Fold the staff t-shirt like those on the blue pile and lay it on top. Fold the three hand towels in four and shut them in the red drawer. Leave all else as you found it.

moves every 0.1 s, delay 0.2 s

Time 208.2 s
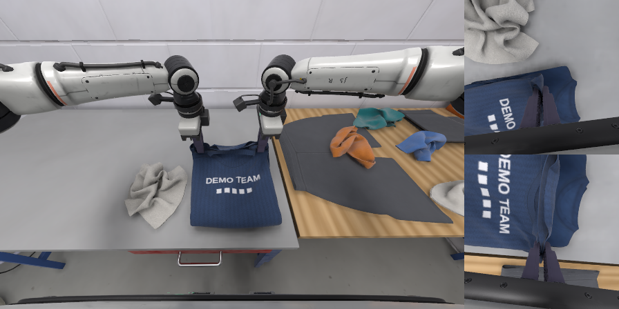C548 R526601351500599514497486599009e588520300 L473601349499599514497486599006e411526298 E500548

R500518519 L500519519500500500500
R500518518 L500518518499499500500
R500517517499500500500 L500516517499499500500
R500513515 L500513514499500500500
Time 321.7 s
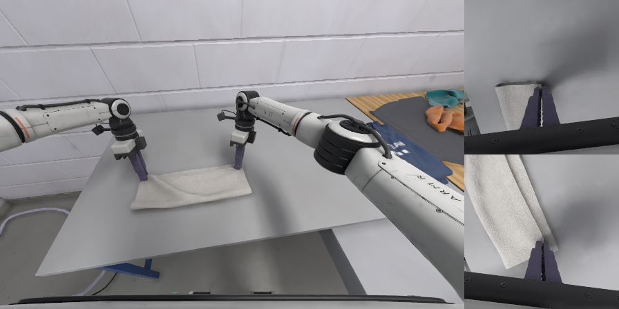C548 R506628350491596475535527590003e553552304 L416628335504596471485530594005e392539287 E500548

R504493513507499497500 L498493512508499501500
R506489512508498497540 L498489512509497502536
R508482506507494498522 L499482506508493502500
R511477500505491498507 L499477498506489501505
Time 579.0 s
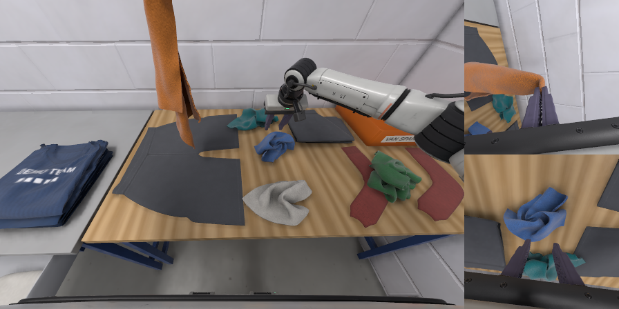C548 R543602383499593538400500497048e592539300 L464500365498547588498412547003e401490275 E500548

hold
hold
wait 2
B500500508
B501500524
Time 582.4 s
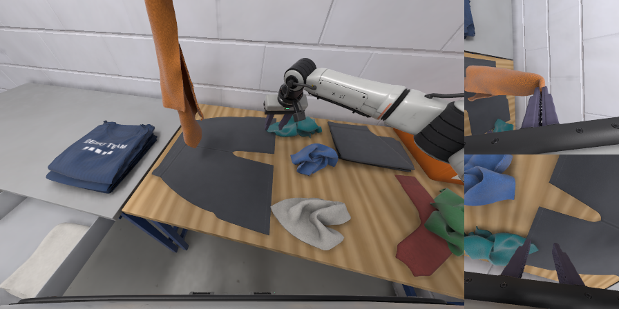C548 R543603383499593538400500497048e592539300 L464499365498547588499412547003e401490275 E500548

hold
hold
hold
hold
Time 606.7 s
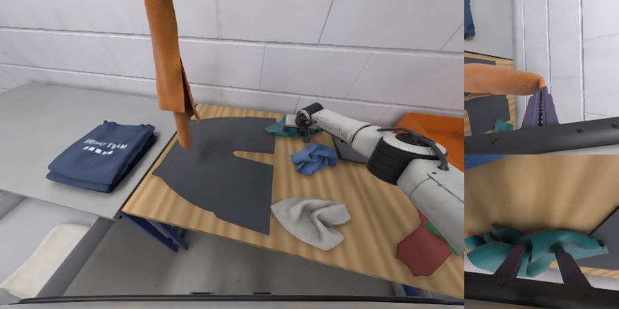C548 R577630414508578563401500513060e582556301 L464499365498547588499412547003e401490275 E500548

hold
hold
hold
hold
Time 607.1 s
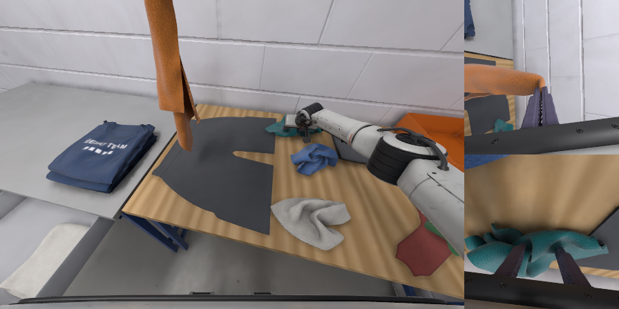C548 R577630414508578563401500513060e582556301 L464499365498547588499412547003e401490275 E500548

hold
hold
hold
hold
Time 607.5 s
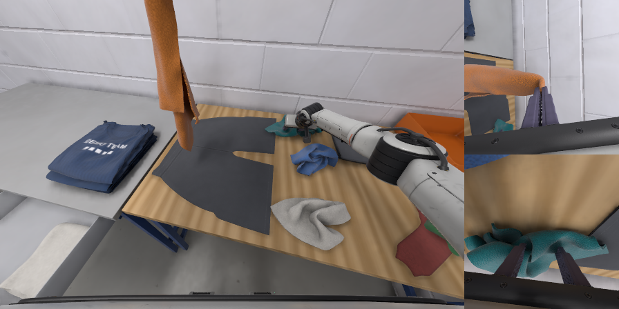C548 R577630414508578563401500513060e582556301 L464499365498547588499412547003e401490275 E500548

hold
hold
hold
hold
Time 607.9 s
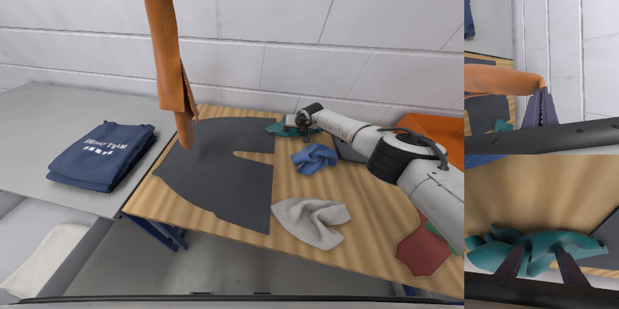C548 R577630414508578563401500513060e582556301 L464499365498547588499412547003e401490275 E500548

hold
hold
hold
hold
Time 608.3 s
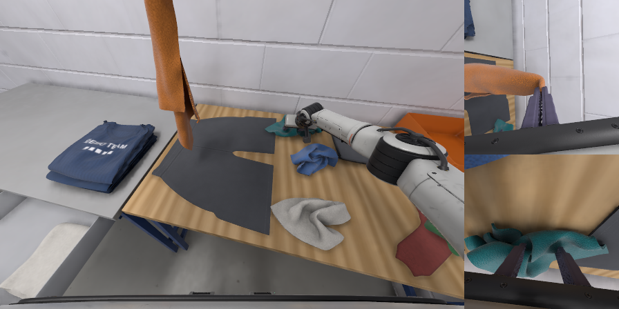C548 R577630414508578563401500513060e582556301 L464499365498547588499412547003e401490275 E500548

hold
hold
hold
hold
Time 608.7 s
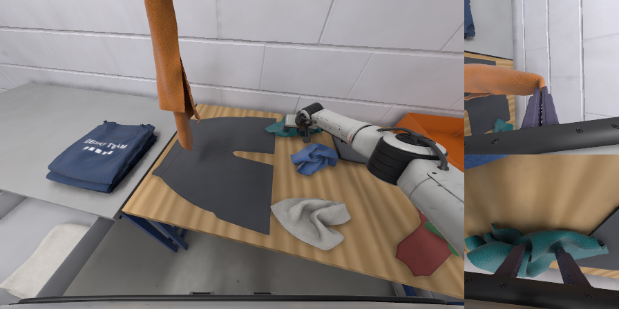C548 R577630414508578563401500513060e582556301 L464499365498547588499412547003e401490275 E500548

hold
hold
R501503499
R501504500
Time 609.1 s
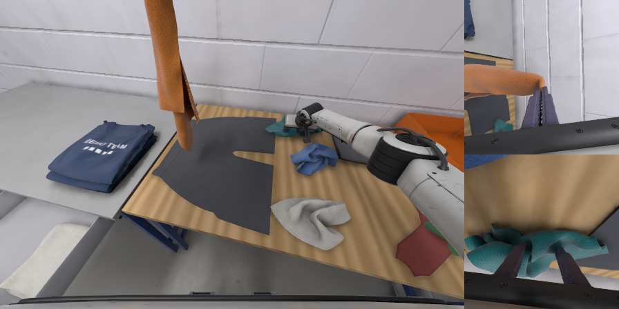C548 R577630414508578563401500513060e582556301 L464499365498547588499412547003e401490275 E500548

hold
R501505500500500500493
R502505500
R503505500499500500485
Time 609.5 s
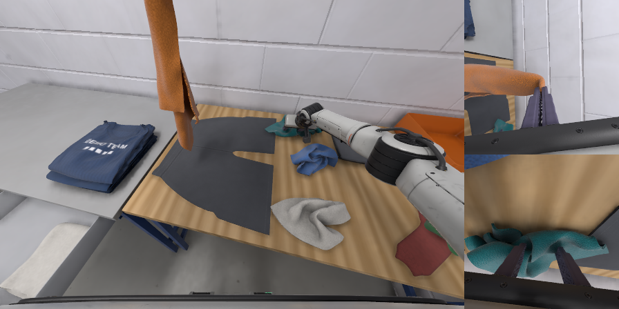C548 R577630415508578563401500513060e581557301 L464499365498547588498412547003e401490275 E500548

R504505500
R504505500500500500487
R505505500
R505505500500500500492
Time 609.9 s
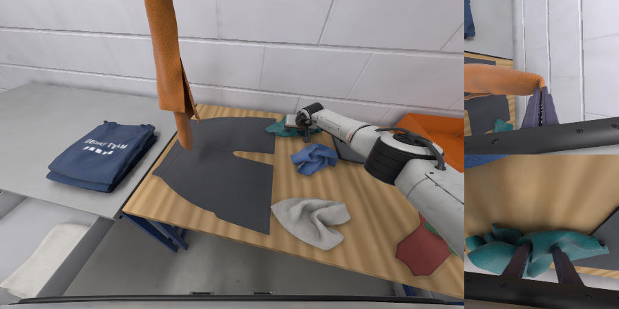C548 R578630415508578562401500513045e581557301 L464499365498547588498412547003e401490275 E500548

R505505499
R505505499500500500492
R505505499
R505505500499500500492
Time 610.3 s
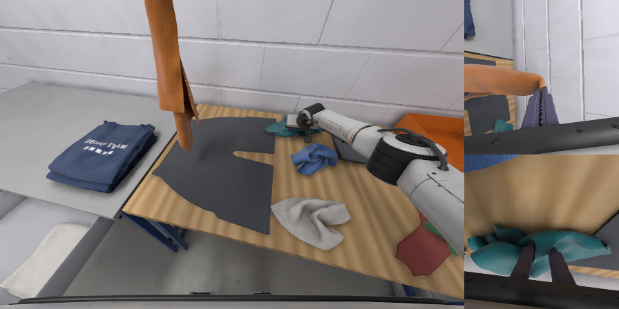C548 R579630414508577563401500513029e582557301 L464499365498547588498412547003e401490275 E500548

R505505500
R505505499500500500493
R506505499
R505505500500500500493
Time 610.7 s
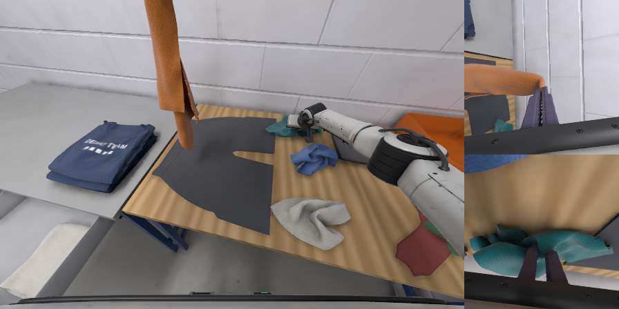C548 R580630414508578562401500513015e582557301 L464499365498547588498412547003e401490275 E500548

R505505500499500499500
R503505500
hold
hold
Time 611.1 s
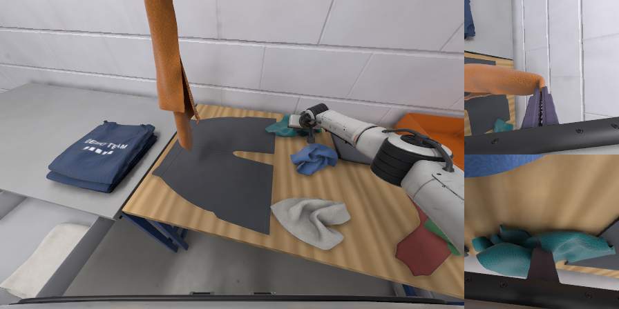C548 R581630414508578563401500512000e583557301 L464499365498547588498412547003e401490275 E500548

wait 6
R503504500500501500510
R502500497500501500508 L501500500500499498500
R501494493499500499518 L502500499500498496500
R500485489 L502499497500497493500
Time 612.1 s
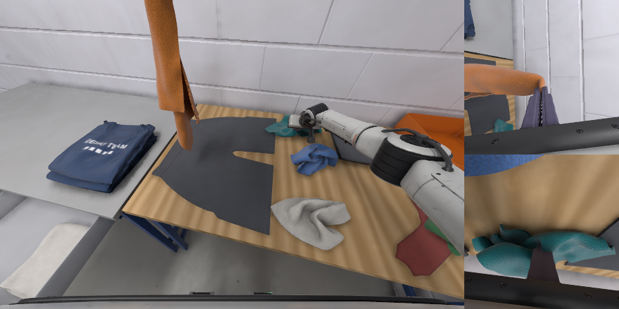C548 R581630414508578563401500513000e584557300 L464499365498547588498412547003e401490275 E500548

R498477486501500500531 L502499496499496491500
R497475482 L502500495499495489500
R496474479500501501500 L503500495499495488500
R496474476499504504500 L503499495499495489500
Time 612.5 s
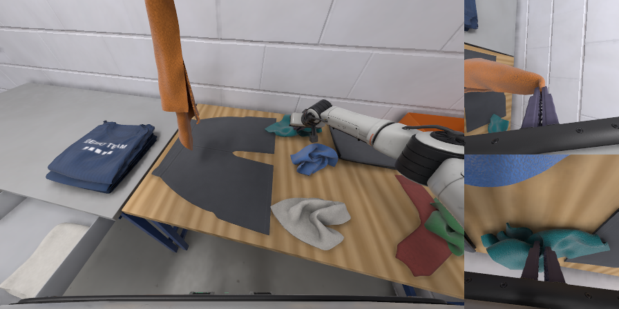C548 R581624409509578563401501513020e594552297 L465499364498548588488413547003e401490275 E500548

R496475475499507507500 L502499495499495489500
R495475474500508508500 L503499495500495489500
R494476472500509509500 L503499495500495489500
R494477471500509509500 L503499495499495488500
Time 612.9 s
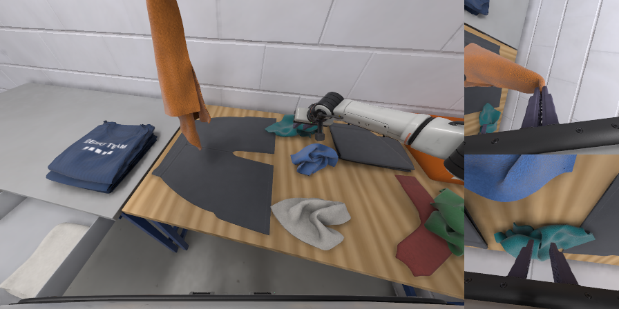C548 R579613399508578562402496519035e606545291 L466499362500549587469417546003e400491275 E500548

R495479470500509508500 L502499495499495488500
R494480471500509508500 L502499496499495489500e499498498
R494483472500509509500 L503499495499495489500
R495487473500509509500 L503499495499495489500
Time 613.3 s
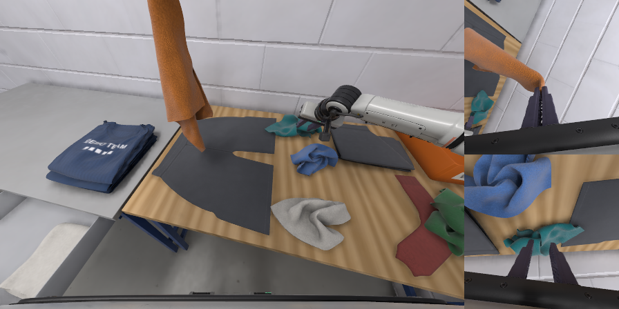C548 R577603386507578562407483532035e616541284 L467498360502549587452424544003e400491275 E500548

R495489474499510509500 L503500495499495489500
R495490475498511509500 L503499496500495489500
R495490475498511509500 L502499496500495489500
R495491475498511508500 L502499495499495490500
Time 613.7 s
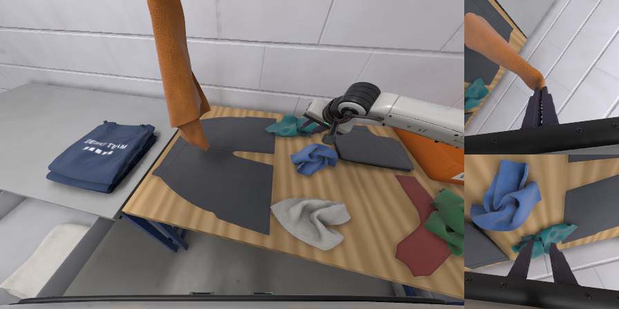C548 R575597374506579561415471545035e622540278 L468498358504550587437434541003e400491275 E500548

R496492475498512508500 L503499495499496490500
R496492476499512509500 L503499495499496489500
R496492476499511509500 L503499496500495489500
R495493476498511508500 L503498496500495490500
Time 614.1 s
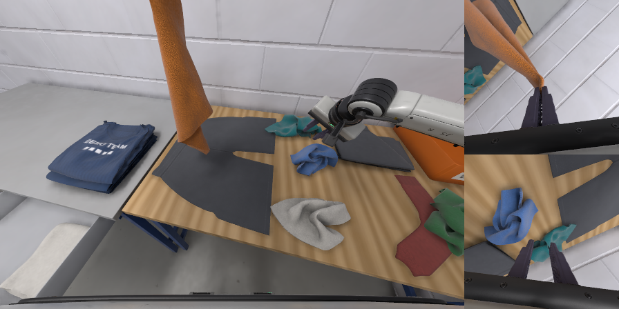C548 R573593363506581558429463559035e625539274 L469498356505550587424446536003e399491275 E500548

R495493476498511508500 L503499495499495490500e499498497
R495494477498511508500 L502499495499495489500
R496494477498512509500 L502498496499495489500
R495495477499512509500 L502499496499496489500
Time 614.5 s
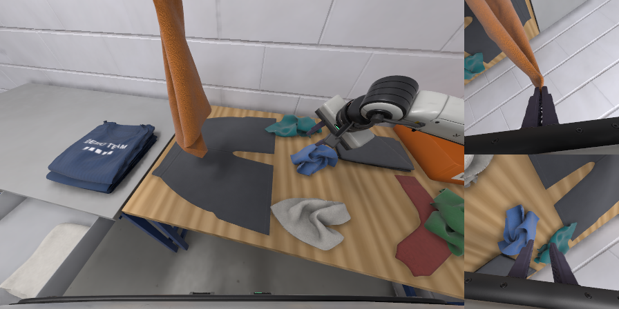C548 R571590352505583556446455571035e628538269 L471497354507549587414459530003e399491274 E500548

R495496477499511508500 L502499496500496489500
R496496478498511508500 L502499495500495489500
R495496479498511508500 L503499495499495490500
R496497479498511508500 L503499496499495490500
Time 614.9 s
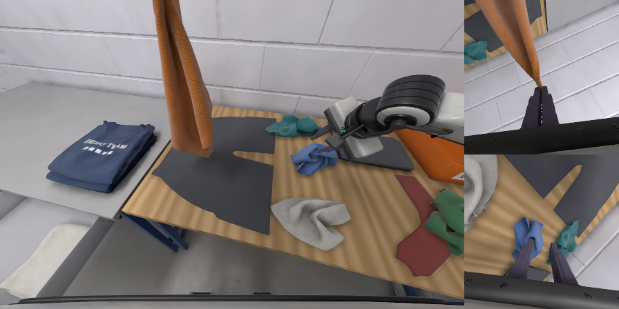C548 R569587342503584554465451580035e630538266 L472497352509548587406474524003e398492274 E500548

R496498479499511509500 L503499496499495489500
R496499482499510508500e504496492 L502499496500496490500
R496500485498508506500 L502499497500497492500
R497500489499506504500 L501499498499498494500
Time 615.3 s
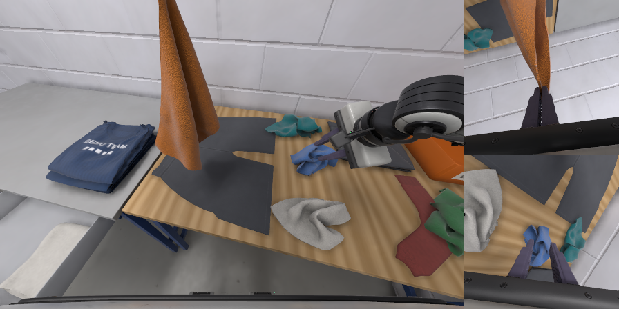C548 R567586332501586551486449585035e632538262 L473496350510548587402490517003e398492274 E500548

R499500493499505503500 L501499499499498496500
R499500496
hold
hold
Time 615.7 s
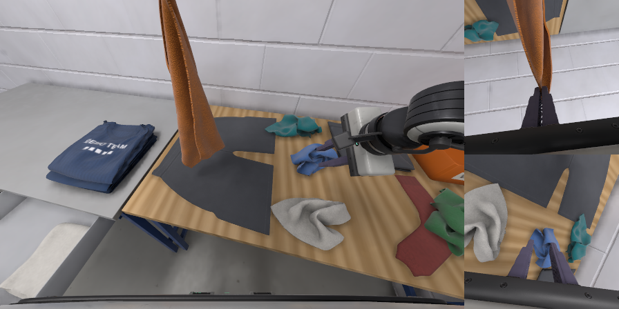C548 R566586327500587550500450587035e633537261 L474496349511547587401500513003e398492274 E500548

hold
hold
hold
hold
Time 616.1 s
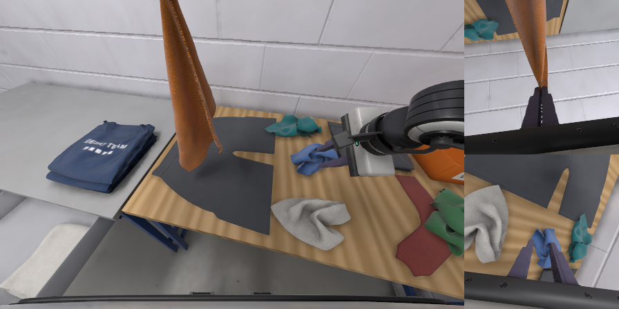C548 R566586327500587549499451587035e633536261 L473496349511547587401500513003e398492274 E500548

hold
hold
hold
hold
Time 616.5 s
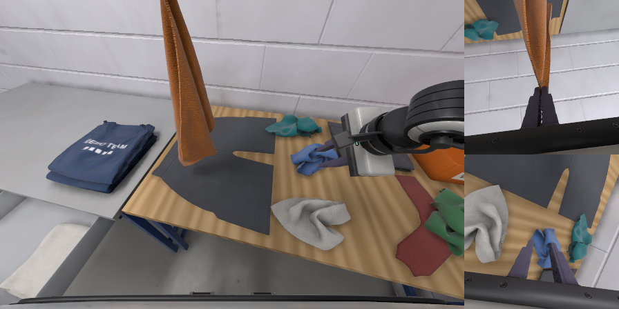C548 R566586327500587549499451587035e633536261 L473496349511547587401500513003e398492274 E500548

hold
hold
hold
hold
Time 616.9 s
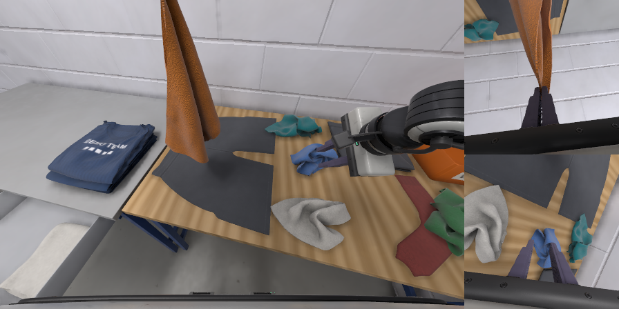C548 R566586327500587549499451587035e633536261 L473496349511547587401500513003e398492274 E500548

hold
hold
hold
hold
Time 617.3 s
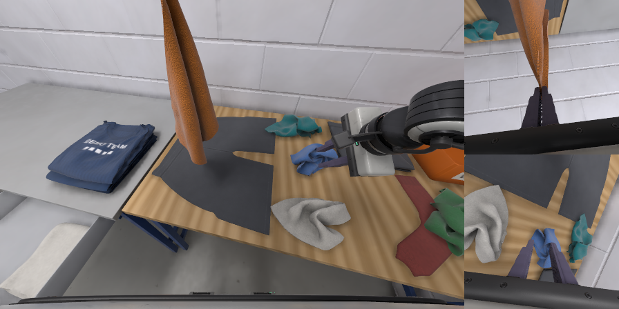C548 R566586327500587549499451587035e633536261 L473496349511547587401500513003e398492274 E500548

hold
hold
hold
hold
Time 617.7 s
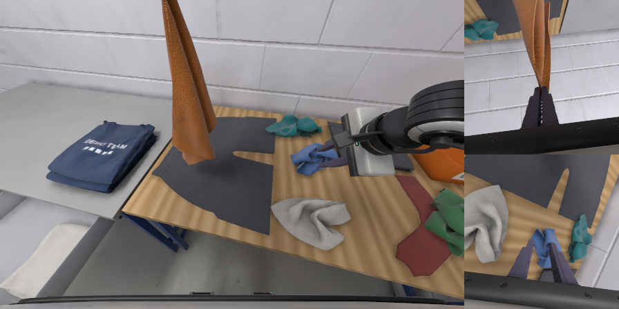C548 R566586327500587549499451587035e633536261 L473496349511547587401500513003e398492274 E500548

hold
hold
hold
hold
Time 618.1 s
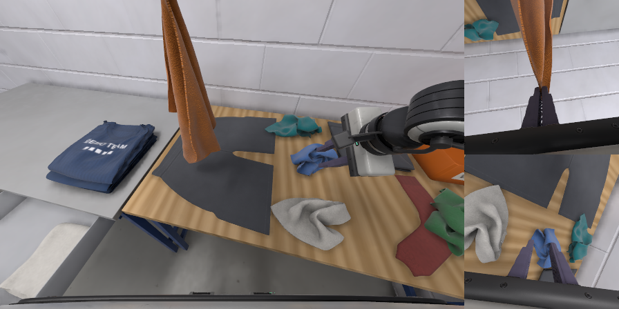C548 R566586327500587549499451587035e633536261 L473496349511547587401500513003e398492274 E500548

hold
hold
hold
hold
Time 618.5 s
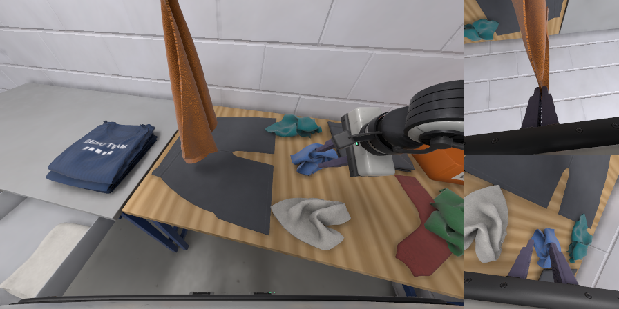C548 R566586327500587549499451587035e633536261 L473496349511547587401500513003e398492274 E500548

hold
hold
hold
hold
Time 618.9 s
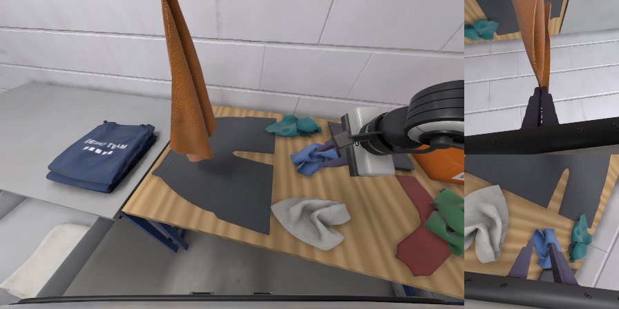C548 R566586327500587549499451587035e633536261 L473496349511547587401500513003e398492274 E500548

hold
hold
hold
hold
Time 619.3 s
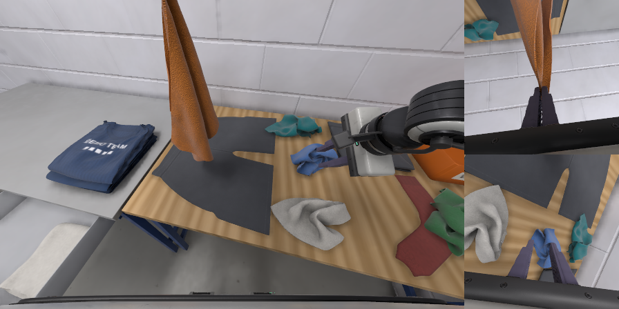C548 R566586327500587549499451587035e633536261 L473496349511547587401500513003e398492274 E500548

hold
hold
hold
hold
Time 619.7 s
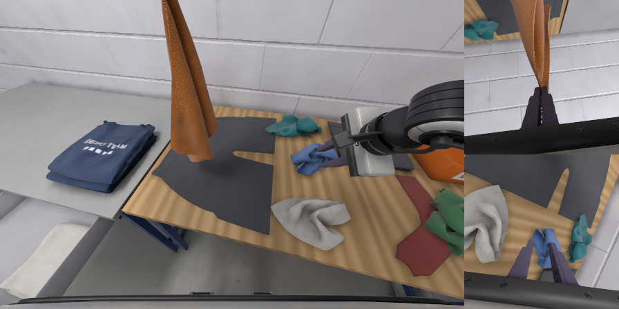C548 R566586327500587549499451587035e633536261 L473496349511547587401500513003e398492274 E500548

hold
hold
hold
hold
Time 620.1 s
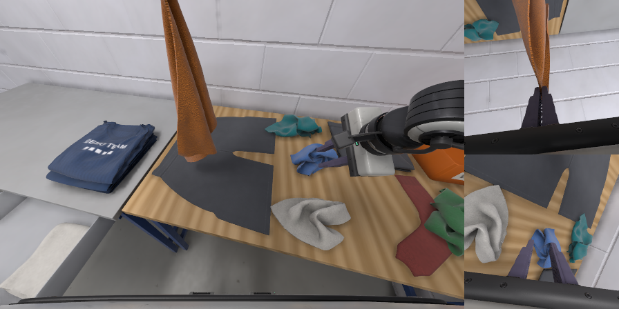C548 R566586327500587549499451587035e633536261 L473496349511547587401500513003e398492274 E500548

hold
B495500505
B485500517
B473499531
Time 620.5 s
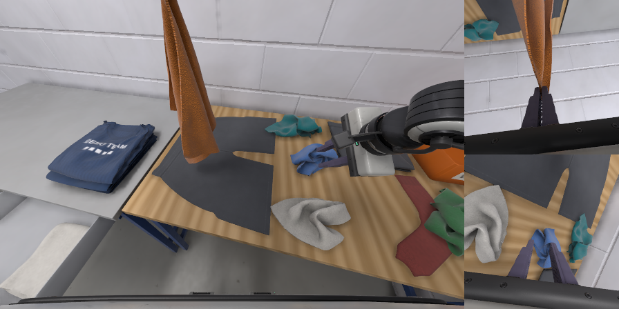C548 R566586327500587549499451587035e633536261 L473496349511547587401500513003e398492274 E500548

R499498498 L498498496 B462498543
B453498554
B446497563
R499499500 L499499498 B440496569
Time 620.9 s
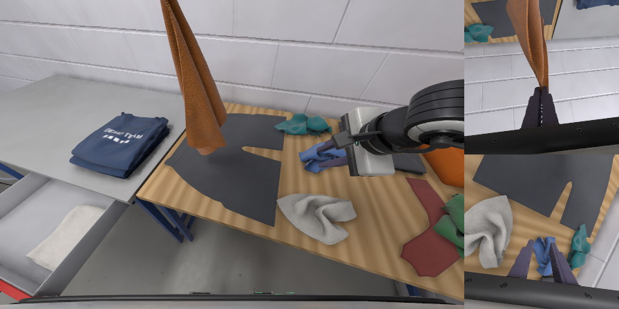C548 R566586327500587549499451587035e633536260 L473496349511547587401500513003e398492274 E500548

B437496572
B437496573
L500500500500499500500 B440496570
B444496565
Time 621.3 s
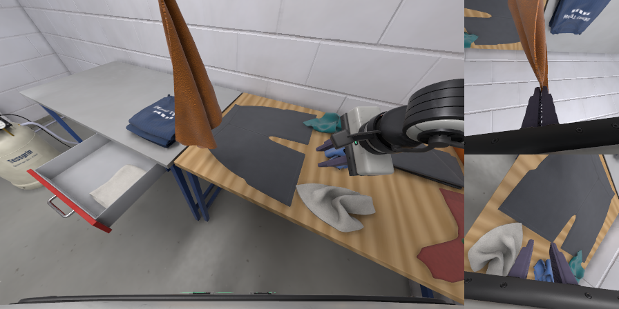C548 R566586327500587549499451587035e633536261 L473496349512547587401500513003e398493274 E500548

B450497558
B458498549
L501501501 B469499537
R501501501 L502501502 B480499524
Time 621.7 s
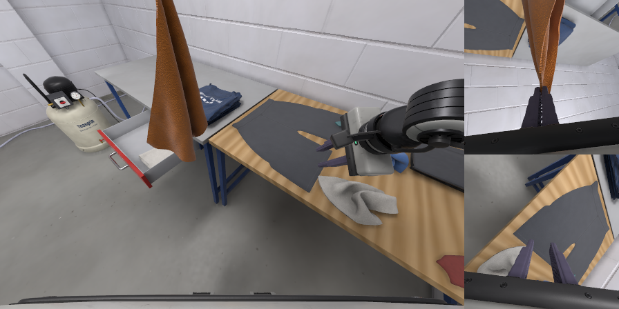C548 R566585327500587549499451587035e633537262 L473496349511547588401500513003e398493274 E500548

B492500510
R502501500 L502501503 B499500505
B502500509
L500500501500500500500 B502500517
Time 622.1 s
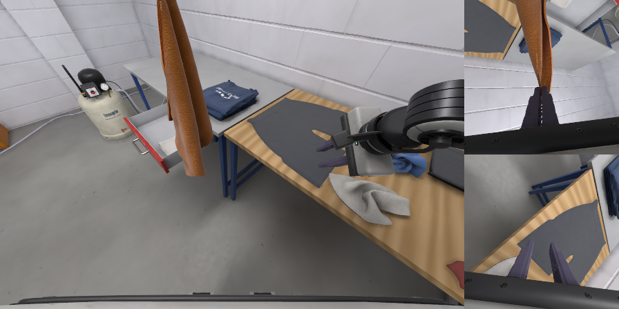C548 R566585327500587550499450587035e633537262 L473496348511547588401500513003e398492275 E500548

L499499499 B502501525
R499500501 L498500499 B503501533
B504500540
B505500547
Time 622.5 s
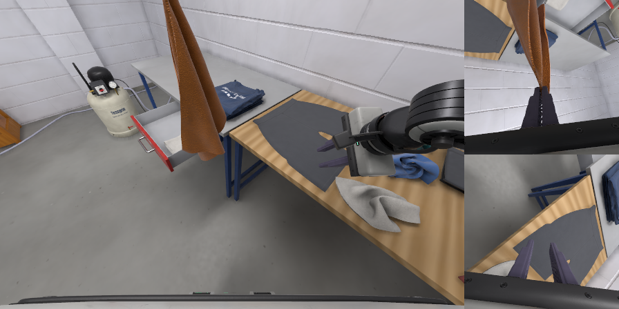C548 R566586327500587549499451587035e633536261 L474496349511547588401500513003e398492275 E500548

R500500500 B505500553
L499499500 B506500558
R499500500 B506500563
B507501568
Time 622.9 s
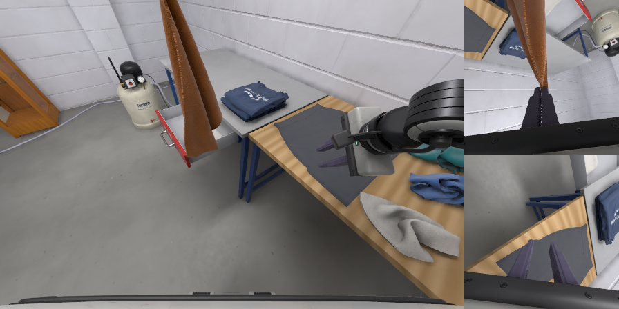C548 R566586327500587549499451587035e632537261 L473496349511547587401500513003e398493274 E500548

B508501572
L499500500 B508501575
B508500578
B508500580
